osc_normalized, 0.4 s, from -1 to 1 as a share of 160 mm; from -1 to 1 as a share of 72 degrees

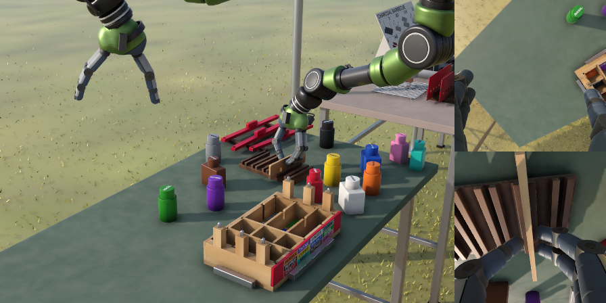R 436 -414 831, 11 25 -96, -85 53 4, 14, tips 0 -16 146, 12 15 146, -12 15 146. L 736 88 1164, 17 -2 -99, -92 -36 -15, 126, tips 0 75 145, 12 -74 147, -12 -74 147. Base. Camera 310 1200 1529, 17 -91 -39, -98 -18 -1

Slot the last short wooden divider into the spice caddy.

[0.000, 0.000, 0.000, 0.000, 0.000, 0.000, 0.95, 0.000, 0.029, 0.003, 0.000, -0.031, -0.001, 0.000, -0.036, 0.000, 0.000, 0.000, 0.000, 0.000, 0.000, 0.000, -1.00, 0.000, 0.000, 0.000, 0.000, 0.000, 0.000, 0.000, 0.000, 0.000, 0.000, 0.000, 0.000]
